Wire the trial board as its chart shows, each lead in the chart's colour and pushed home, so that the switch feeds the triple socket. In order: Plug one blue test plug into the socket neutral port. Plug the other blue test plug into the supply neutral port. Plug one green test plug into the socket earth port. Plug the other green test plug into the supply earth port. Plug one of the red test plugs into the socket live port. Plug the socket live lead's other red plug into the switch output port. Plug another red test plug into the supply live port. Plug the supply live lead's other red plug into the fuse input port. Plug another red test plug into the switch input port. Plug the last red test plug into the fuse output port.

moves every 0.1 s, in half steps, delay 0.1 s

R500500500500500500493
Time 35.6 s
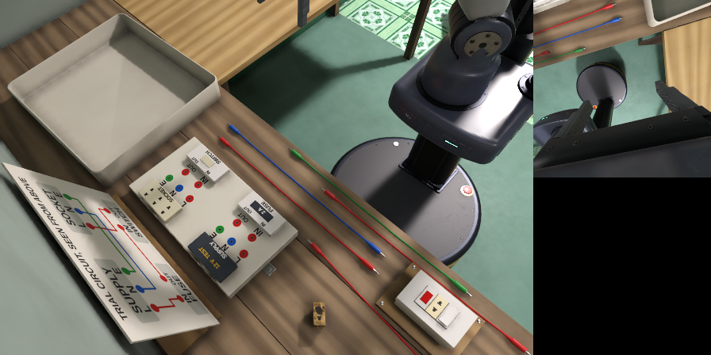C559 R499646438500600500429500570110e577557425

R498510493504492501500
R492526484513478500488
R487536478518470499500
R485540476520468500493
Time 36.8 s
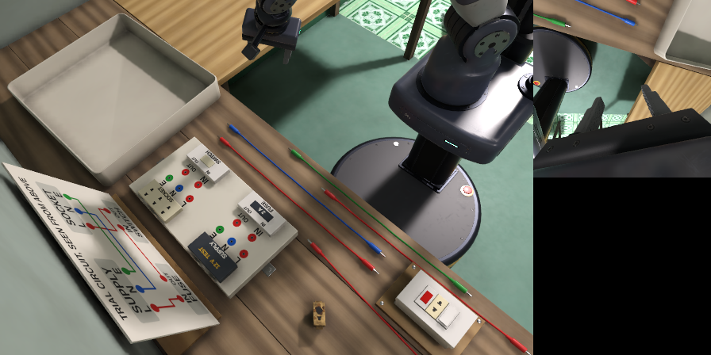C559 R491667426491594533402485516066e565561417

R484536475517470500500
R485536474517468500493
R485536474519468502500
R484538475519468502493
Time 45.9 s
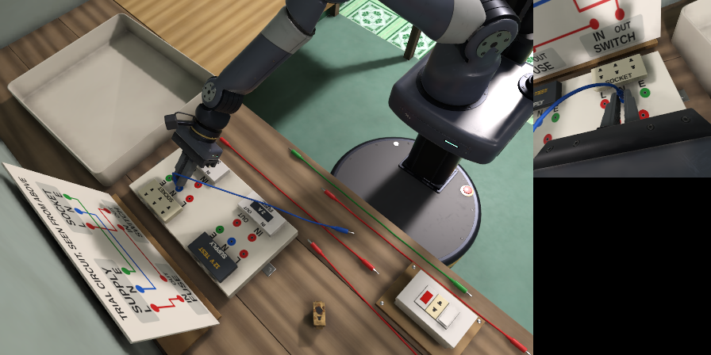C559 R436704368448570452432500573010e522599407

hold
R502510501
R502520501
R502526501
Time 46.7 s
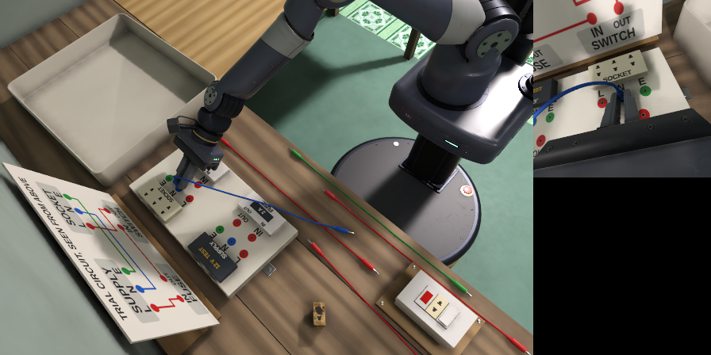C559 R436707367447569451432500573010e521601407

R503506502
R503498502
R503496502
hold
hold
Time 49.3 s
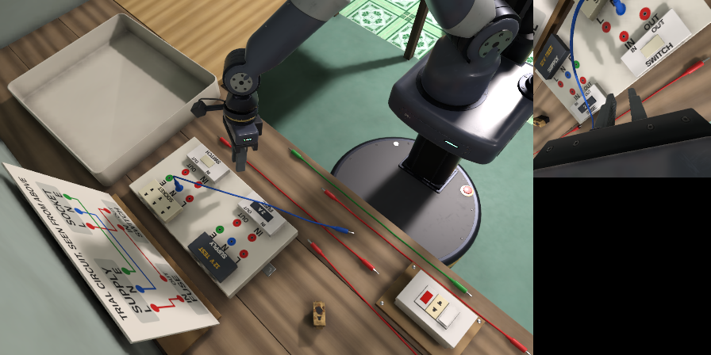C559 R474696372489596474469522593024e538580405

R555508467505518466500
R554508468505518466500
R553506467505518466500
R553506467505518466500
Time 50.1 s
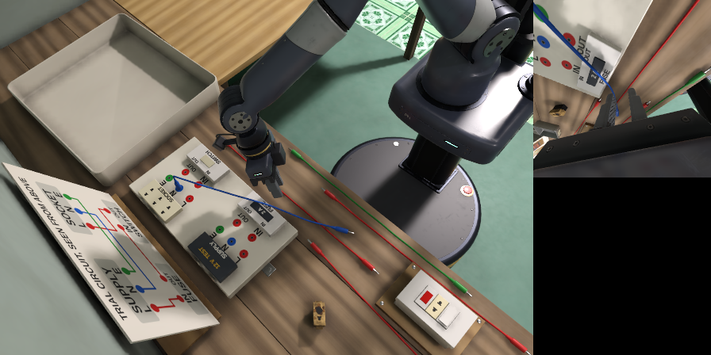C559 R497700357531593480507519598024e536586395

R554504465505516466500
R554504465504516468500
R553502467505518466500
R551502466505518466500
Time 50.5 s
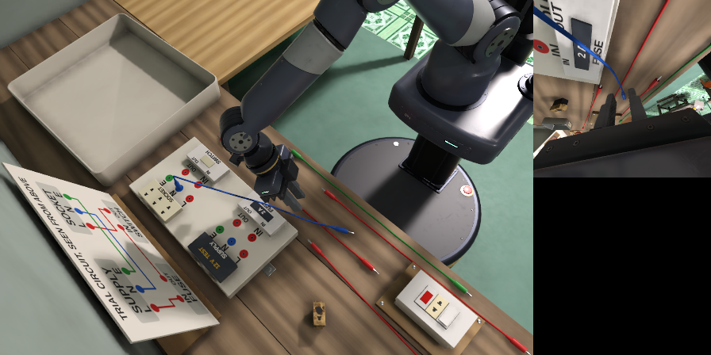C559 R508701350550584478524511597024e533591390

R552502464507518468500
R548502466504516471500
R530500480502510481500
R511500496500504493500
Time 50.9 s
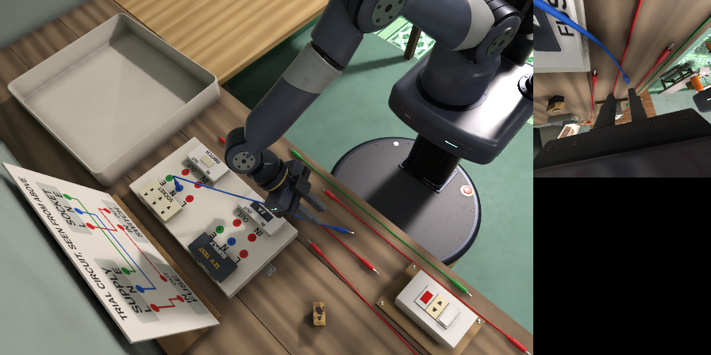C559 R518701342565572474537500593024e531596385

hold
hold
R524516501500496500500
R547532501500494500500
R558542499500492500500
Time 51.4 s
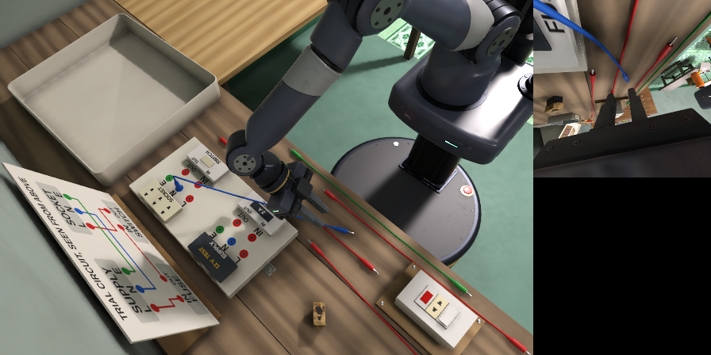C559 R520703342566571474537500593024e531597384

R553540500500492500500
R532534501
R514526501
R505514504
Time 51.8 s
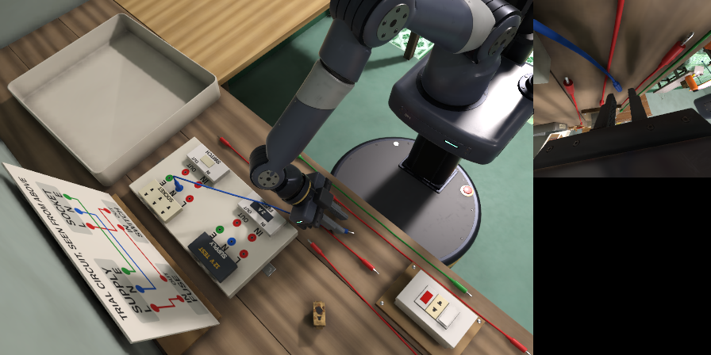C559 R531711341567571478532499595024e532600380

R502504504
R501506506
R500512503499500502477
R502510501
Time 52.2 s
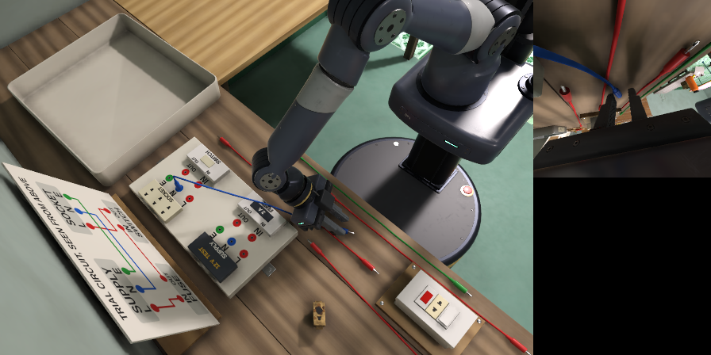C559 R531714342567571478532500595024e531601380

hold
R500504497500500500500
hold
hold
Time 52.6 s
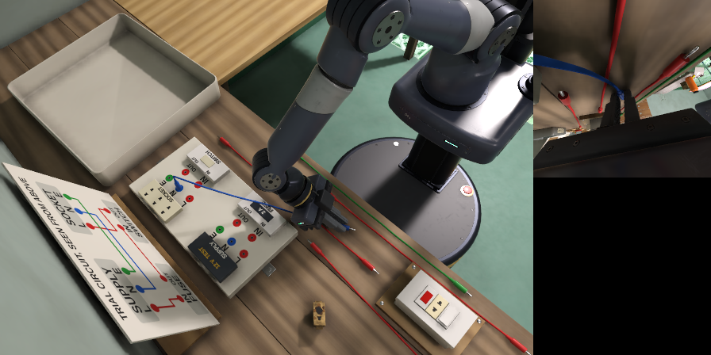C559 R531715342568570478532499595010e531602380

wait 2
R496476499498496506500
R489450502495492514500
R478444506492486521500
R470460510489482524500
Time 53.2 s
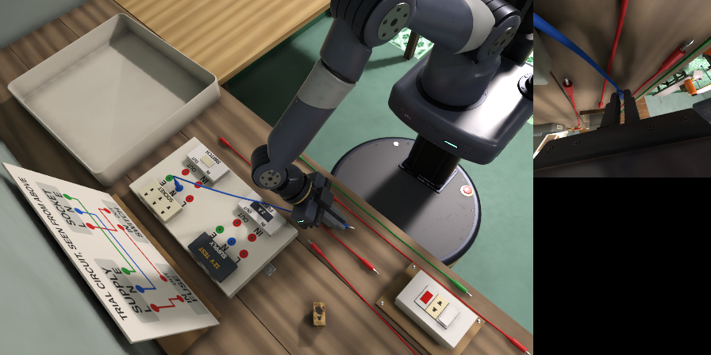C559 R530710342565573478529503596009e533597381

R467468510488480526500
R466468509488480529500
R466466509488480529500
R466468509488480529500
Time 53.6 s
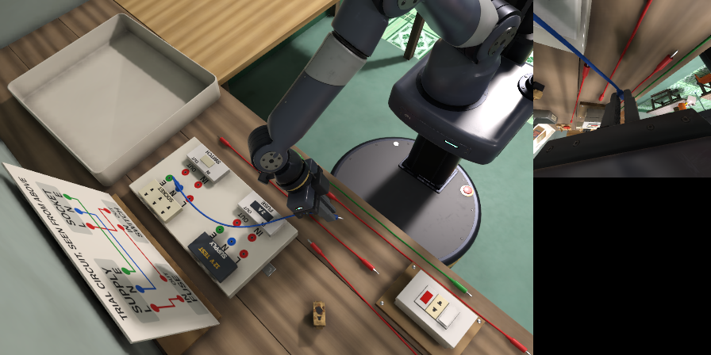C559 R523702344552583480513515598009e539588384

R464470508487480530500
R464474508487478530500
R463480509488478529500
R461484508488480529500
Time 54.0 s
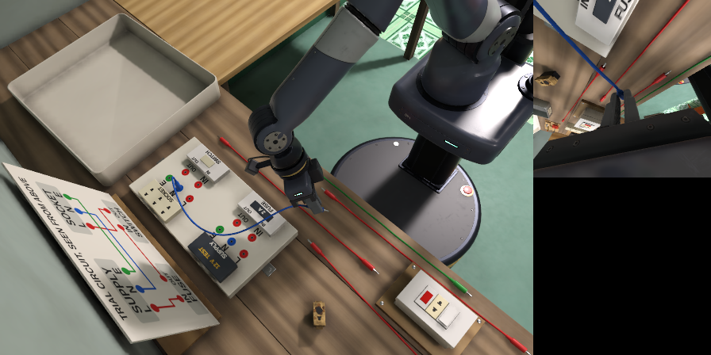C559 R515696345536591479494525597009e544581388

R460488507488480529500
R460492507487480530500
R458494509487480530500
R460494510488480529500
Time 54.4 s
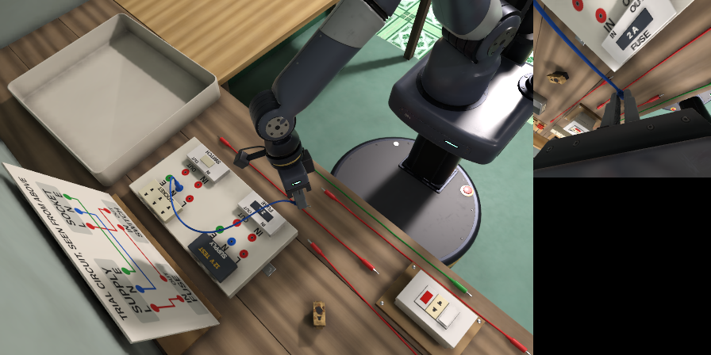C559 R506693347520595475473530592009e546577391

R460492507488480529500
R461492505488480529500
R460492507488480529500
R460492507487480530500
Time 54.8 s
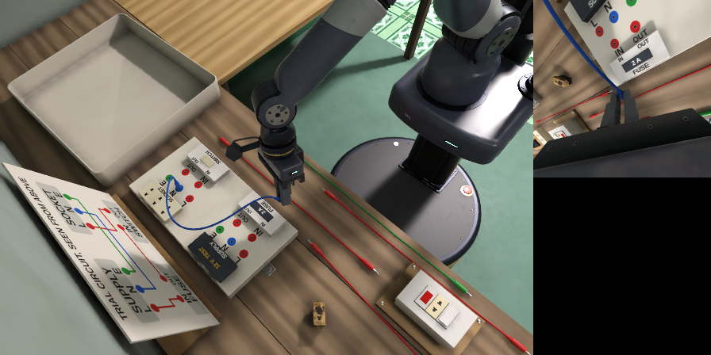C559 R497692348504595468453530583009e547575395

R461492505487480530500
R461490508488480529500
R460490507488480529500
R461492505488480529500
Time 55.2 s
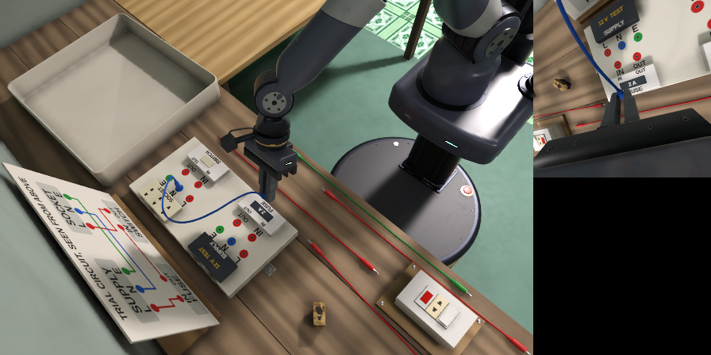C559 R488691350489591459435524572009e547574398

R462494501487478530500
R462494491487478530500
R460502470488480529500
R457512447488480529500
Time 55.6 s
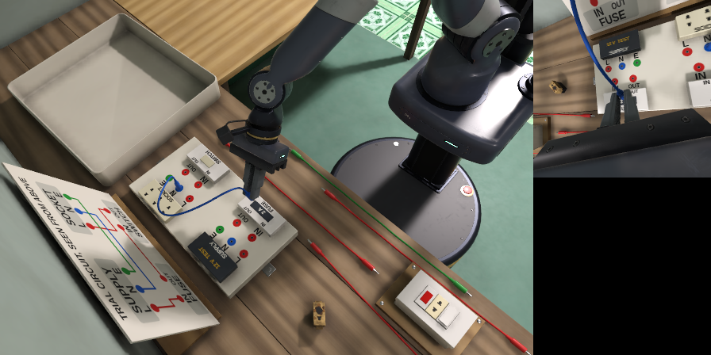C559 R479689349477583449420514559009e544576400

R459522429487480528500
R462524424488482526500
R477520450492488517500
R493516480
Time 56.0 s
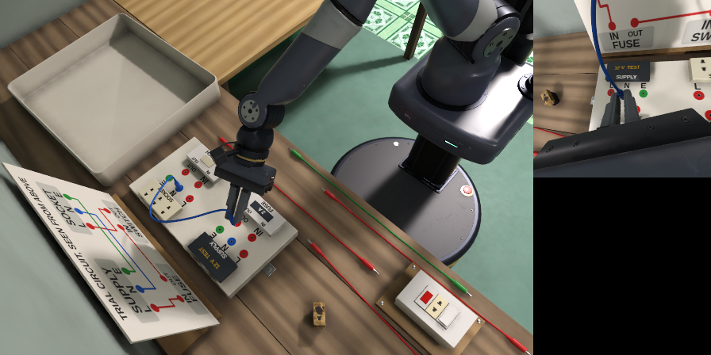C559 R470694336470573439411502546009e537585394

R500508497
hold
hold
hold
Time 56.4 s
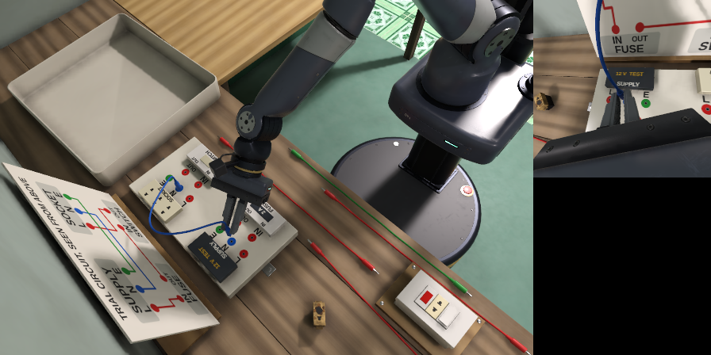C559 R469696333469571437410500544009e535587392

R500518503
R499538502
R500536500
R500520500499500502500
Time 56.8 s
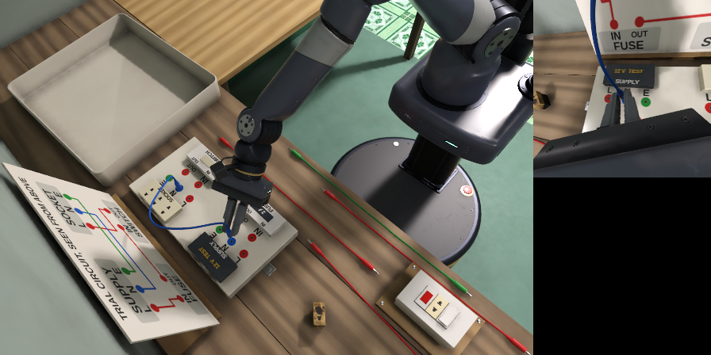C559 R469701333469571437410500544009e533590392

R502512501
R502512501
R502506501
hold
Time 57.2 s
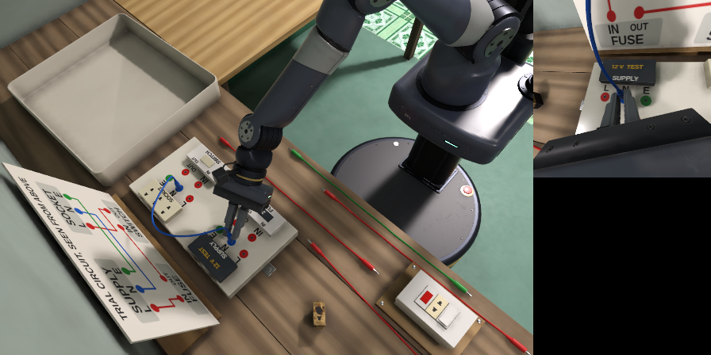C559 R469704333469571436410500544009e531593391

hold
R502510501
R502520501
R502526501
